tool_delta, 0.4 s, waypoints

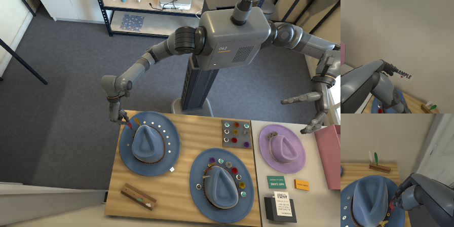R -200 901 336, 46 88 -10, -51 18 -84, 0, tips 17 41 124, 24 53 125, 6 45 65, -13 42 58. L 462 571 241, -78 52 -34, -43 -5 90, 96, tips 17 13 122, 29 -106 123, 6 -107 125, -18 -107 121. Base. Camera 1963, 3 92 39, 100 -4 0

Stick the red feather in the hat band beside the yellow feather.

R505495503501500500500t502505498i500495498m500499503r500499502 L500500500 B500500500
